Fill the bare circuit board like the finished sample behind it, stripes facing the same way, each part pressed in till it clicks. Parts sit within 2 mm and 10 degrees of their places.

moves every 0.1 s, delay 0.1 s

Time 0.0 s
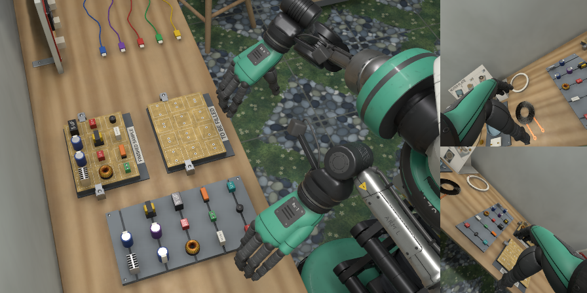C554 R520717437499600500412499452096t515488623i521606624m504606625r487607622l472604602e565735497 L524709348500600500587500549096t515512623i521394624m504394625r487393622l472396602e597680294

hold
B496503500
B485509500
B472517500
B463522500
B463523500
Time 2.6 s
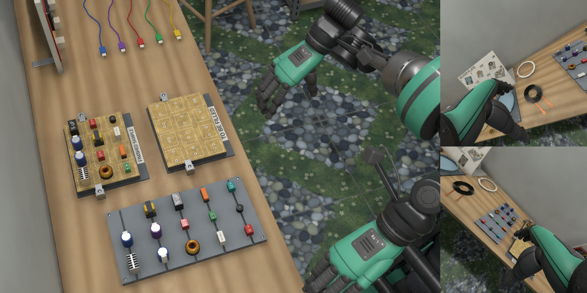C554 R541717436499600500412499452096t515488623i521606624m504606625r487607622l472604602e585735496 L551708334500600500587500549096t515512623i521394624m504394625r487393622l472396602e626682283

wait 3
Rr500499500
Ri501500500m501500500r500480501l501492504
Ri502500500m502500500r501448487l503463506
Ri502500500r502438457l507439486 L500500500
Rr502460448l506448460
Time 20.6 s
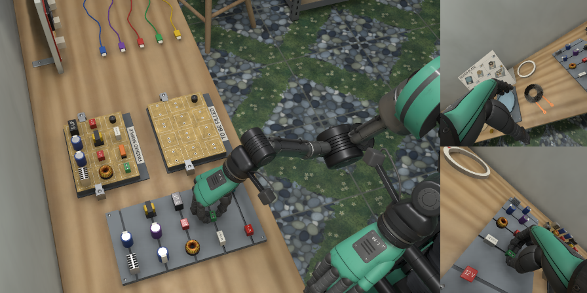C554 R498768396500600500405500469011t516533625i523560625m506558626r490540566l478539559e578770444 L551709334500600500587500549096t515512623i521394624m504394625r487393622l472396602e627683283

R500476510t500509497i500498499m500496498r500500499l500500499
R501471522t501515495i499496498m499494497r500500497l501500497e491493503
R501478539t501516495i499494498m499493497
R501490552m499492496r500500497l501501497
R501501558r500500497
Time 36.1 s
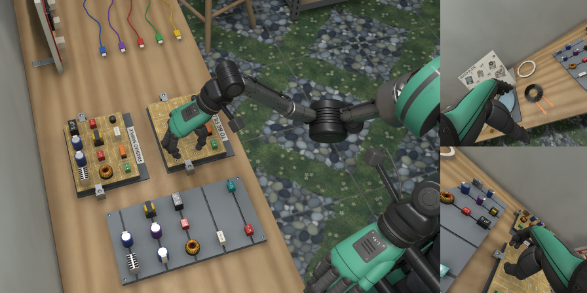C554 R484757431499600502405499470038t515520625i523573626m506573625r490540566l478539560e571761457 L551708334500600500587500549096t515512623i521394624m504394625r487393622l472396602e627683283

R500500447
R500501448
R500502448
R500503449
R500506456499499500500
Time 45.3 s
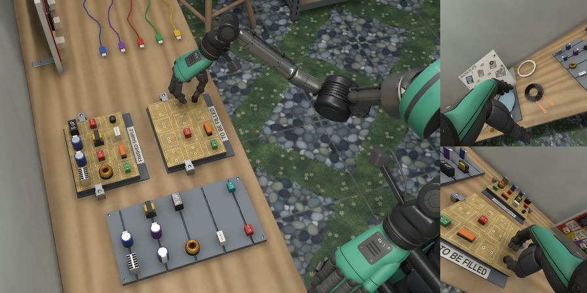C554 R484764482499600501405499469021t515531622i524567625m506566625r490540566l479539559e576757472 L553708333500600501587500549096t515512623i521394624m504394625r487393622l472396602e627683283

R500508499500500500500t499484503i500506500m500507500
R502491497t499482503
R506482487t500481502
R512477473t501498500
R518486457t501505499
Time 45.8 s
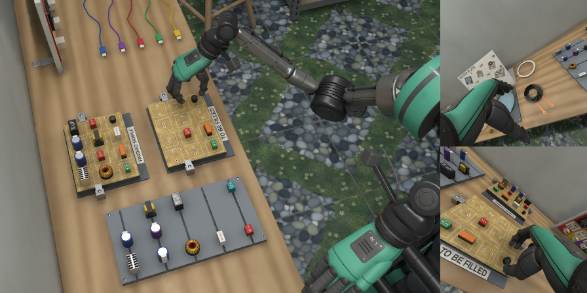C554 R484761480500600501405500469044t514514625i524572625m506573625r490540566l479539559e576757472 L551709334501600500587499549096t515512623i521394624m504394625r487393622l472396602e627683283

R520494449t501507499
R520501447
R519503446t500502500
R520502446e508515480
R521501446
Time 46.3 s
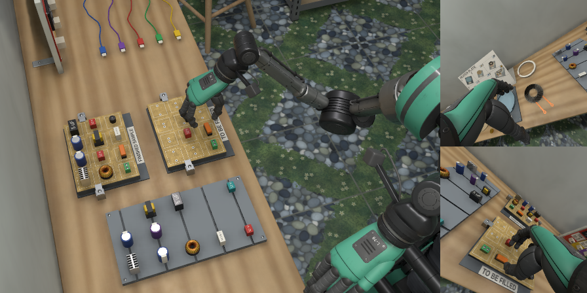C554 R494758455499600502405499470038t515520624i524573625m506573625r490540566l479539559e581764465 L551709334500600500587500549096t515512623i521394624m504394625r487393622l472396602e627683283

R521501446
R520502446
R520503446499500499500
R520503446
R520502446
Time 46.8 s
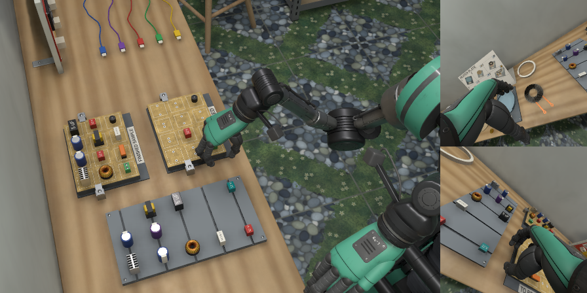C554 R505759427499600501405499470038t515520625i524573625m506573625r490540566l479539559e584770456 L551709334500600500587500549096t515512623i521394624m504394625r487393622l472396602e627683283

R520501447
R520502446
R520503448
R518504455499499499500
R514504464
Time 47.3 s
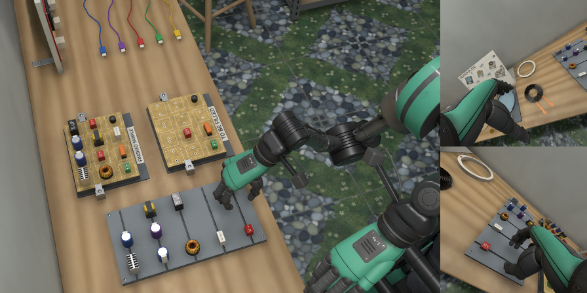C554 R515760399499600501405499470038t515520625i524573625m506573625r490540566l479539559e583772446 L551709334500600500587500549096t515512623i521394624m504394625r487393622l472396602e627683283

R509506477
R505507487
hold
hold
hold
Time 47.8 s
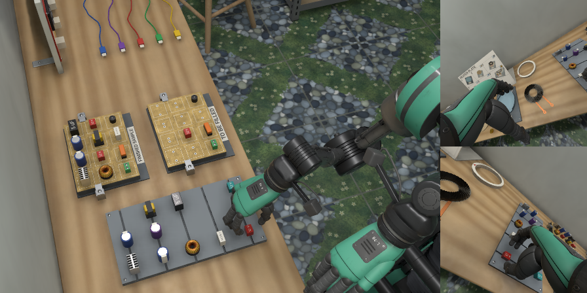C554 R519763387500600501405500469038t515520625i524573625m506573625r490540566l479539559e583773441 L551709334500600500587500549096t515512623i521394624m504394625r487393622l472396602e627683283

R500500500
R500501500t500503500i500497500m500497500
R500508500t500505500i500495500m500495500
R500515500t500505500i500495500m500495500
R500515500t500505500i500494500m500495500
R500509500t499505500i500494500m500495500
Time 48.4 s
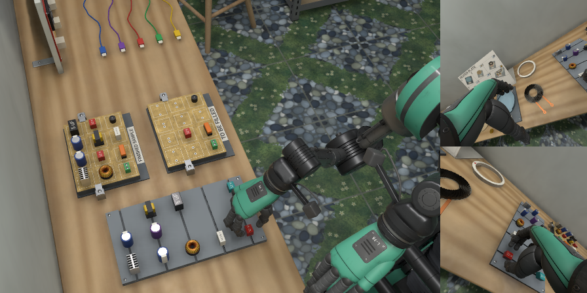C554 R519766387500600500405500469029t516525625i524568626m506569625r490540566l479539559e585774442 L551709334500600500587500549096t515512623i521394624m504394625r487393622l472396602e627683283

R500504500t499505500i500494500m500495500
Rt500505500i500494500m500495500
Rt500505500i500494500m500495500
Rt500505500i500494500m500495500
Rt500500499i499499500m500495500
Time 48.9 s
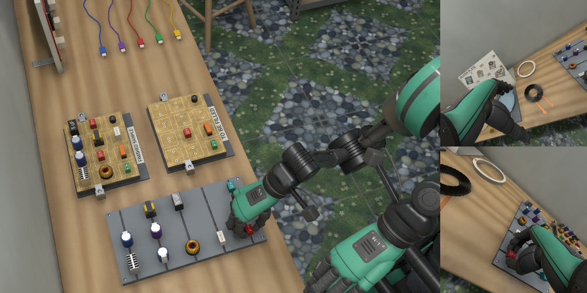C554 R519769387500600500405500469014t515531625i524560626m506561626r490540566l479539559e587774443 L551709334500600500587500549096t515512623i521394624m504394625r487393622l472396602e627683283

R501499501t501506498i499496499m500498499r500500499
R501493501t501512496i498494497m500496497r500500497l500500498
R500485502t501517495i498491497m500495497
R496475507m500494497r500500497l501500497
R492471517r500500497
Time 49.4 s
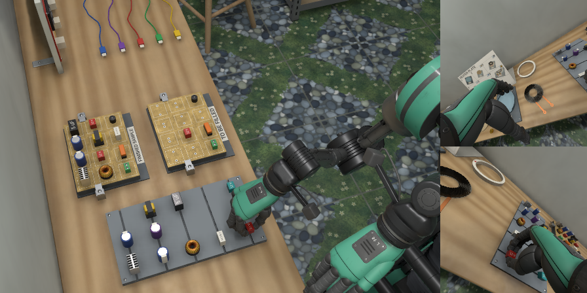C554 R519766387500600500405500469012t515532624i524558626m506560625r490540564l479539558e585774442 L551709334500600500587500549096t515512623i521394624m504394625r487393622l472396602e627683283

R485476531t502514496r500500497l501501498
R479485542r500500497l500500498
R476493549
R476498550r500501497l500500498
R476501550
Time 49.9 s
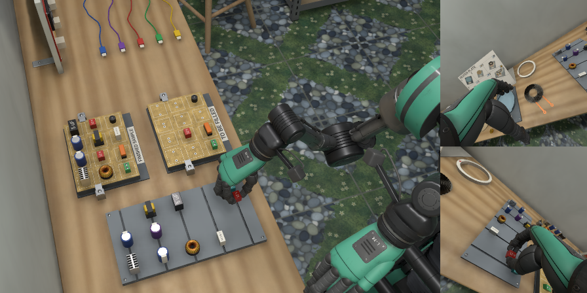C554 R511756404500600500405500469011t515533624i524558626m507560625r490540560l479539554e579770447 L551709334500600500587500549096t515512623i521394624m504394625r487393622l472396602e627683283

R476502550
R475501549r500501498l500501498
R475501550
R476501550e495492513
R476501550r500501499l500501499
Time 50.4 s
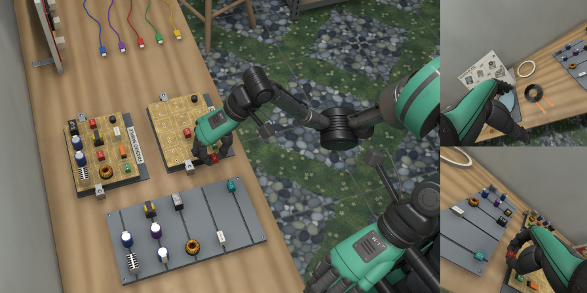C554 R498756430500600500405500469011t515533624i524558626m507560625r490541557l478540552e578767456 L551709334500600500587500549096t515512623i521394624m504394625r487393622l472396602e627683283

R476501549
R476501549
R476501549r499501500
R476501550
R476502549
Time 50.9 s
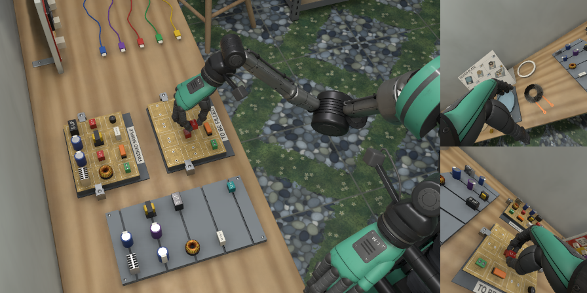C554 R486757456500600500405500469011t515533624i524558626m507560625r490542556l478541551e574760464 L551709334500600500587500549096t515512623i521394624m504394625r487393622l472396602e627683283

R477504546
R481508537
R487511527
R493511515
R498509505
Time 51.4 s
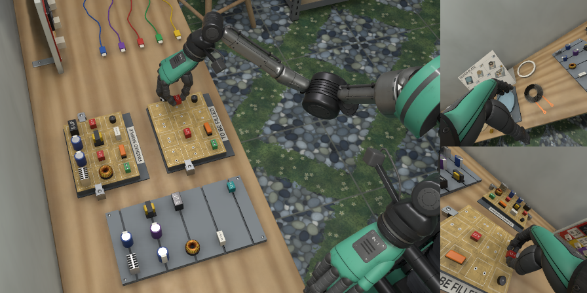C554 R475761477500600500405500469011t515533624i524558626m507560625r490543556l478541551e569752470 L551709334500600500587500549096t515512623i521394624m504394625r487393622l472396602e627683283

R500506500
hold
hold
hold
R500500500500503500500
R500501499500506500500
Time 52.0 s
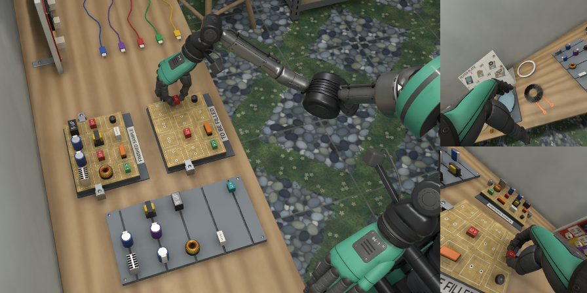C554 R475763479500600500405500469011t515533624i524558626m507560625r490543556l478541551e569752470 L551709334500600500587500549096t515512623i521394624m504394625r487393622l472396602e627683283

R500502499
R500503500
R500504500
R501504500
R501503500
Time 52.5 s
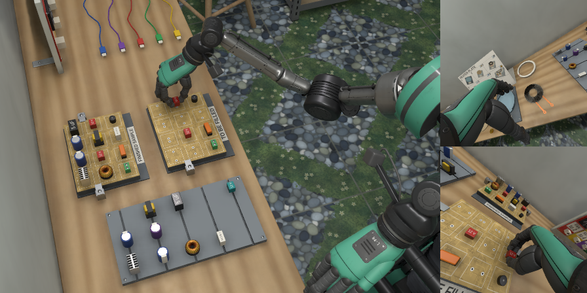C554 R474765479500600500403500474011t515533624i524558626m507560625r490543556l478541551e570753470 L551709334500600500587500549096t515512623i521394624m504394625r487393622l472396602e627683283

hold
hold
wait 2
Rt501511497i499494498m499495498
R500500500t500504499i500498499m500498499
Rt500499500i500501500m500501500
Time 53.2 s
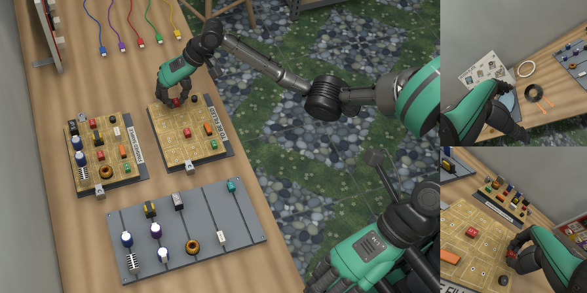C554 R475766479500600500403500474012t515533624i524559626m506560625r490543556l478541551e570754470 L551709334500600500587500549096t515512623i521394624m504394625r487393622l472396602e627683283

R500498500t500499500i500501500m500501500
R501496500t500498500i500502500m500502500
R501492500t500498500i500502500m500502500
R498489500t500495500i499506500m500505500r500499501l500499501
R494487499t501497500i500506500m500504500r501497503
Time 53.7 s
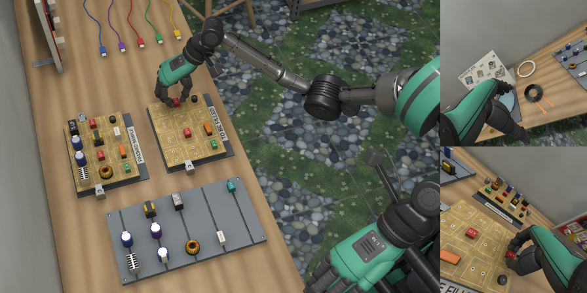C554 R475764479500600500403500474018t514530624i524562626m507563625r490543556l478541551e570753470 L551709334500600500587500549096t515512623i521394624m504394625r487393622l472396602e627683283

R490491498i500504499r500498506l500499504
R488498497l501499503
R492506499r500500503l501499506
R498512500r500500502
R502518500r500500502l501500504
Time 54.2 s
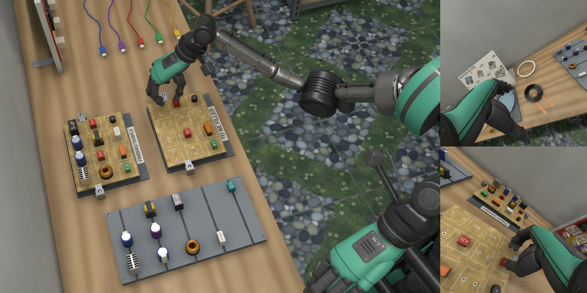C554 R470762478500600500403500474025t515527624i524567625m507566625r490540562l478539557e566750469 L551709334500600500587500549096t515512623i521394624m504394625r487393622l472396602e627683283

R503524500r500500502
R501524501r500500502
R499524500t500497501r500500502
R498523500500500499500t500495502
R498523499t500494502
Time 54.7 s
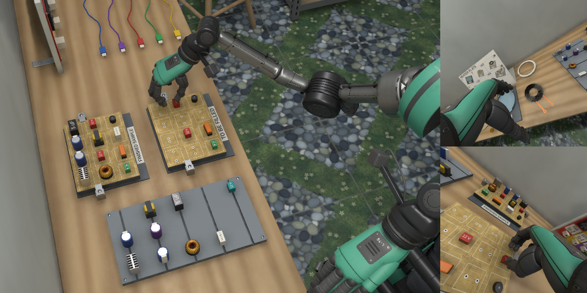C554 R472763478499600501403499474021t515531623i524567625m507566625r490540566l479539559e568751470 L553708333500600500587500549096t515512623i521394624m504394625r487393622l472396602e627683283

Rt499494503
R498520499t499488503i500504500m500504500
R500506500500500500500t500480503i500509500m500510500
R502490498t500472502i500513500m500514500
R504482486t501470501i500510500e499503495
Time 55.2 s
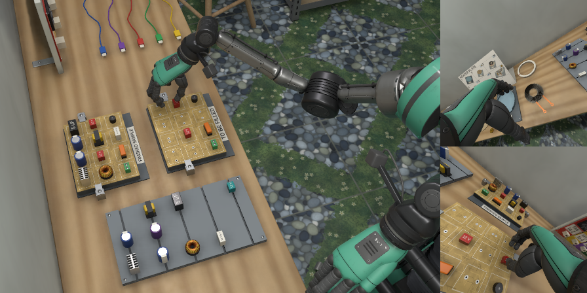C554 R471763478500600501403500475036t515523625i524573625m507573625r490540566l479539559e568751470 L552709333500600500587500549096t515512623i521394624m504394625r487393622l472396602e627683283

R507478471t500492499
R510487455t500505499
R510494446500499500500t500509500
R509501442
R509503442
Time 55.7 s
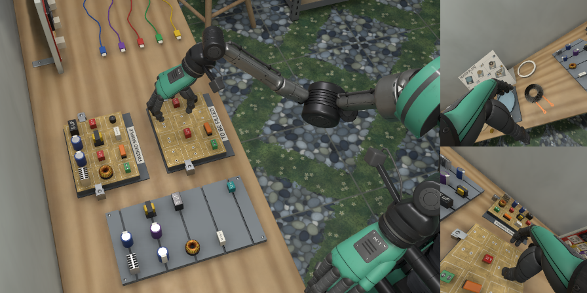C554 R475756458499600501403499474055t515511625i524581625m507581625r490540566l479539559e568755465 L552708333500600500587500549096t515512623i521394624m504394625r487393622l472396602e627683283

R510503443499499500500
R510501443
R510501442500498500500
R509502442
R509502442499499499500
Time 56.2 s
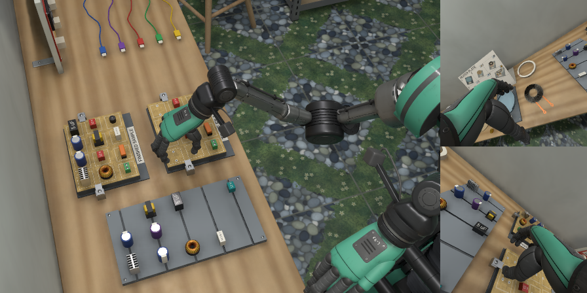C554 R480757428499600502404499472054t515512625i524581625m507581625r490540566l479539559e568760455 L551708334500600500587500549096t515512623i521394624m504394625r487393622l472396602e627683283

R510502443e497504471
R510502443499499500500
R510502442
R510503442500499500500
R509503444
